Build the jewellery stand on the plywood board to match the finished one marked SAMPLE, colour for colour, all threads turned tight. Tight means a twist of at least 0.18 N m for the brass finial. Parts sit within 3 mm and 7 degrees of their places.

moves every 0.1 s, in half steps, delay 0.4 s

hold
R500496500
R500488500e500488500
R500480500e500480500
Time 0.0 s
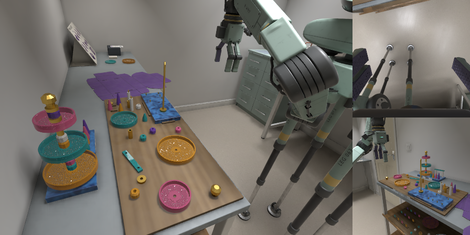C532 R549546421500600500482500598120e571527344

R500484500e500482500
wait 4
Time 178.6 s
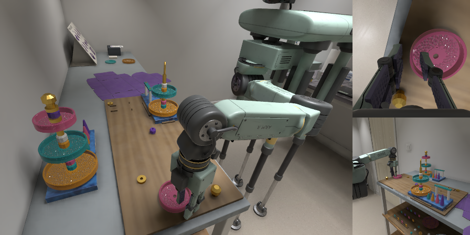C532 R514602316500600500433500574027e594557355

hold
hold
R498494506
R497486514
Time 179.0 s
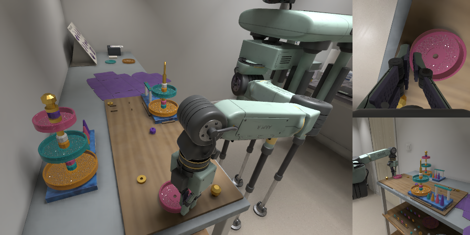C532 R514602316500600500433500574004e594557355

R495470532
R493454553
R491440571
R490434584e512440515
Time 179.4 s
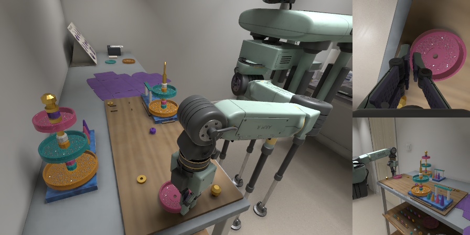C532 R514602316500600500433500574003e594557355

R489432588e508432518
R488430591
R487432593
R487434593
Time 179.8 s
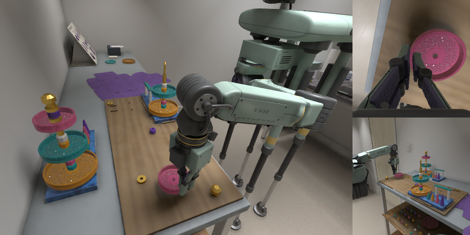C532 R512594326500600499433500574003e595553356

R487434593
R486432595
R486434595
R486434595e474466514
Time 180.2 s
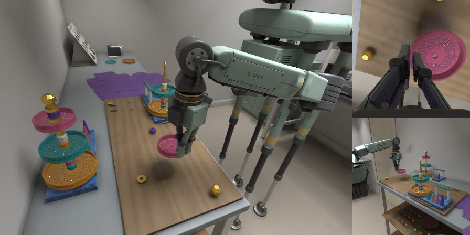C532 R510580344500600499433500574003e596541360

R486436597
R486438595e465474513
R486440595e462470516
R488442596
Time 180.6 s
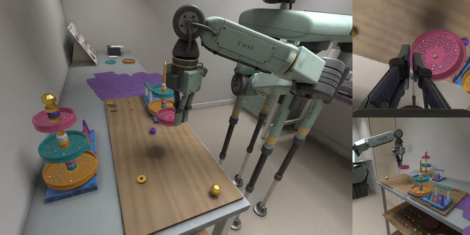C532 R507567363500600499433500574003e594533363

R487442598e452470521
R486444597e444480518
R485446599
R486450601
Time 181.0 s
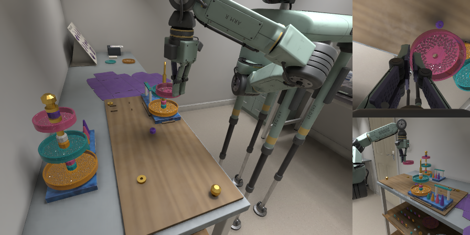C532 R505554383500600499433500574003e587526366

R488460596e447474527
R488476585e444492520
R490496562e456502509
R495512537
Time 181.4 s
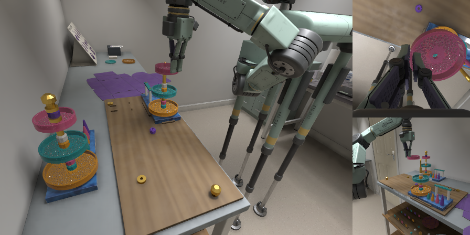C532 R502542403500600500433500574003e577520371

R498514516
R500510504
hold
hold
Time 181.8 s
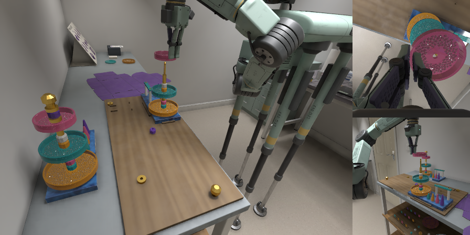C532 R500537420500600499433500574003e567516375

hold
hold
R500502500
R500506500
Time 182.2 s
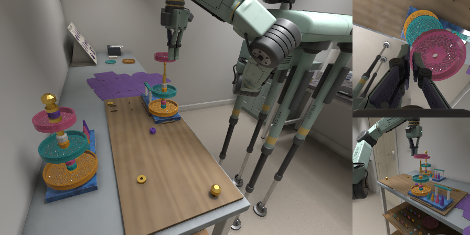C532 R499539422500600500433500574003e566517375

R500510500
R500512500
R500512500
R500512500
R498512499
R499512497
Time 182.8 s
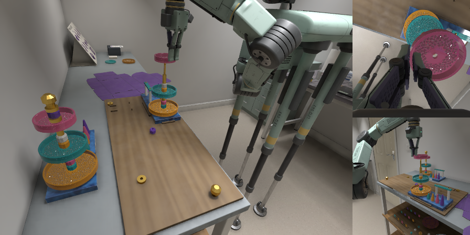C532 R499540422500600500433500574003e566517375

R499512497
R500510500501500503500
R500506500
R502502501
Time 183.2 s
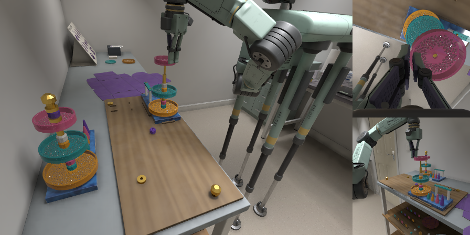C532 R499543422500600500433500574003e566518374

R502502501
R501502503
R499502502
R497502501
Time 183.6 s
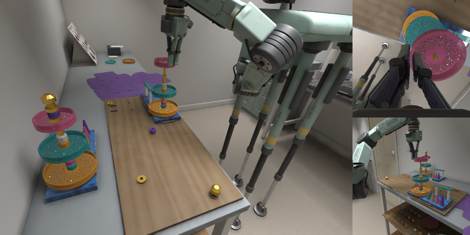C532 R499544422499600501433499574003e567520373

R498504499
R500506500500500500500
hold
R500502500
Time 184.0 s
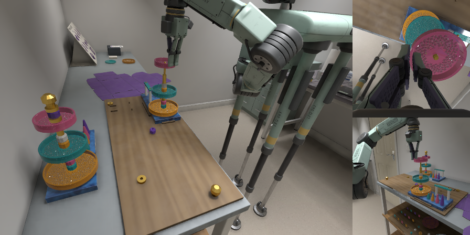C532 R499545422499600500433499574003e567520373

hold
hold
R500512500
R500524500
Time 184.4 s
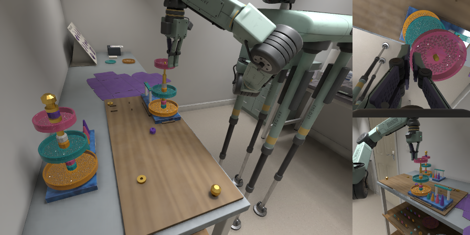C532 R499546422499600500433499574003e567520372

R500534500
R500538500
R500530500
R500518500
R500508500
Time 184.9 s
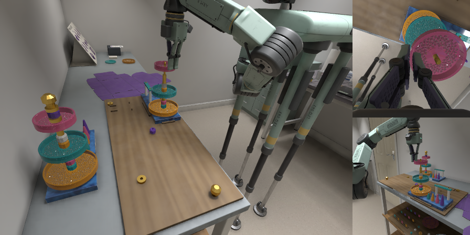C532 R499549422499600500433499574003e567521372

hold
hold
R500500500500500500524
hold
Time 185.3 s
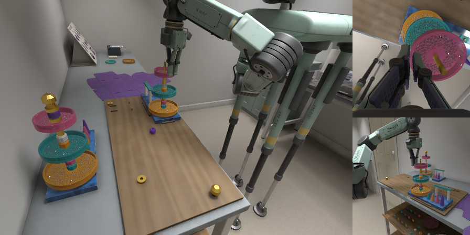C532 R499554422499600500433499574003e567524370

hold
hold
hold
hold
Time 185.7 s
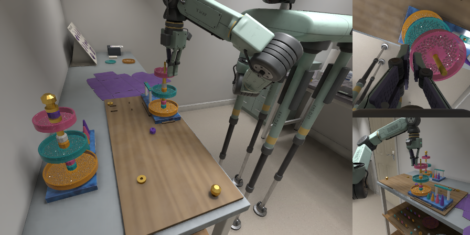C532 R499554422499600500433499574008e567524370

R500498500
R499486497
R498474495
R497468480e506488507
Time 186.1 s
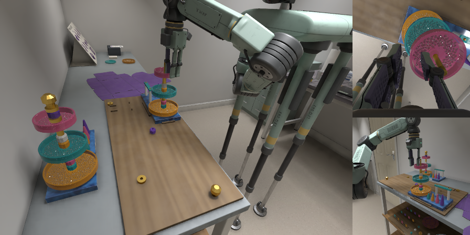C532 R499554422499600500433499574030e567524370

R494474459
R487494431
R483518408
R480538397
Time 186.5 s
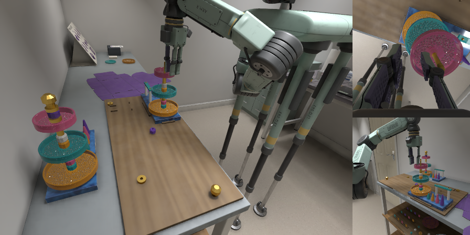C532 R499551421499600500433499574030e567523370

R480548397
R479554396e517540476
R480558397498500499500
R482560399e520522486
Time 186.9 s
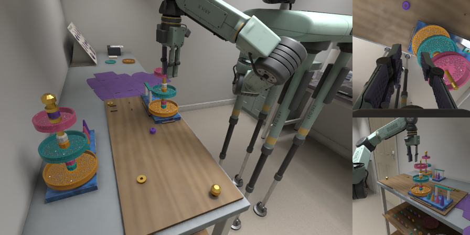C532 R496551406499600501433499574030e569526368

R481562401e522512491
R480562403e514516492
R481564401
R480568403
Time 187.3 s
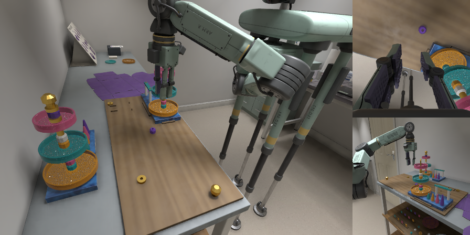C532 R492562385500600501433499574030e572535363

R480568403
R481570406
R481570408
R482566415
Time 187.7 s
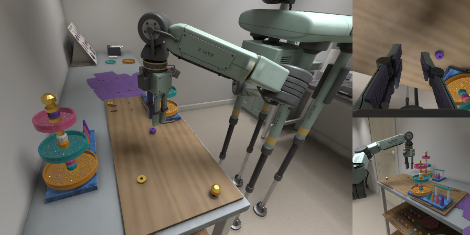C532 R489575366500600501433499574030e575539361

R484562422
R487546444
R491530467
R495514485
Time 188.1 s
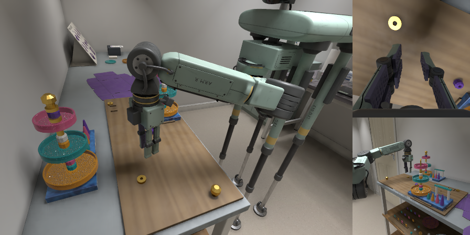C532 R485589346500600501433499574030e573548358

hold
R498500499498500499500
hold
hold
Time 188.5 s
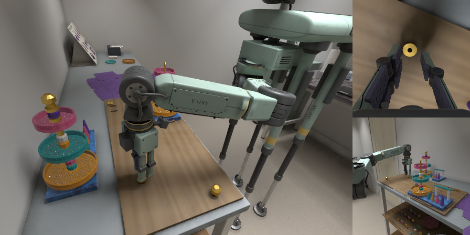C532 R483598336500600501433499574030e569553358

hold
R500508500500500500512
R500516500
R500524500
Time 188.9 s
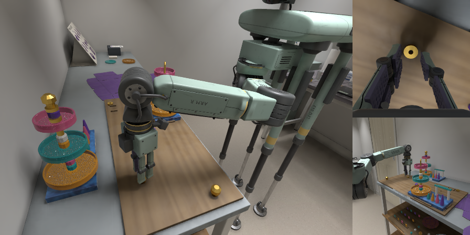C532 R483598336500600500433500574030e569553358

R500526500
R500522500
R500514500
R500506500
hold
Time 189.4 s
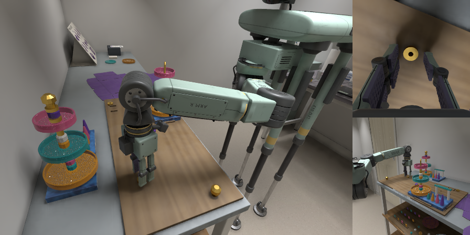C532 R483601336500600500433500574042e569555358

hold
hold
hold
R500500500500500500471
